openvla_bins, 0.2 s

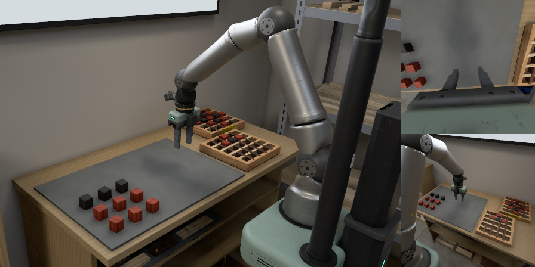R -61 31 1384, -7 91 41, 66 -27 70, 46. Camera 1530, 6 -91 -40

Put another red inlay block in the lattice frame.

105 140 100 128 128 128 106
